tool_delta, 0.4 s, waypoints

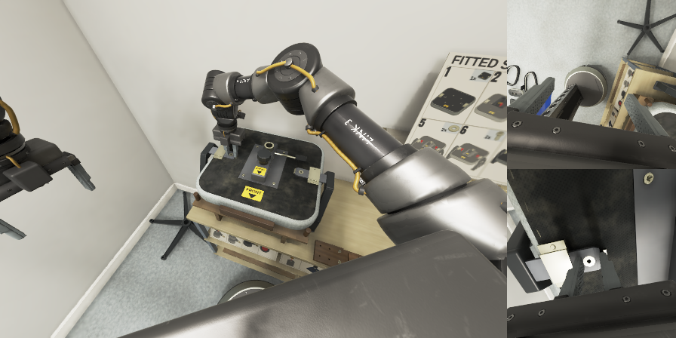R -91 496 505, 1 100 0, 95 -1 -32, 26. L -388 301 159, -9 99 -14, 33 16 93, 110. Base. Head -15 50. Camera 753, 0 77 64, 100 0 0

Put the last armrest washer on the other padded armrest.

R500503501500500500501 L500500500 B500500500
